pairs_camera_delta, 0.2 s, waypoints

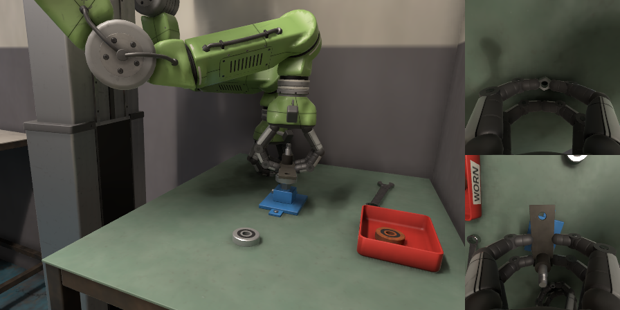R 109 32 637, -3 97 24, -99 -6 13, 25, tips 19 -20 130, 18 21 129, -18 21 129, -18 -21 130. L 100 53 866, -4 97 25, -94 5 -34, 12, tips 17 16 130, 18 -12 130, -18 -6 128, -18 5 127. Base. Camera 260, 3 -97 -25

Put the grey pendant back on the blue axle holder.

R: position x=-1 y=+0 z=-1 rotation rx=+0.2 ry=-0.1 rz=-0.1 grip=-15 thumb thumb_x=+0 thumb_y=+14 thumb_z=-8 index index_x=+0 index_y=-21 index_z=-11 middle middle_x=-1 middle_y=-21 middle_z=-12 ring ring_x=+0 ring_y=+21 ring_z=-12 | L: position x=+2 y=-25 z=-5 rotation rx=+0.0 ry=+0.5 rz=+0.2 grip=-12 thumb thumb_x=+1 thumb_y=-8 thumb_z=-4 index index_x=+0 index_y=+14 index_z=-7 middle middle_x=+0 middle_y=+9 middle_z=-5 ring ring_x=+0 ring_y=-8 ring_z=-4 | base forward=+0 left=+0 turn_left=+0.0
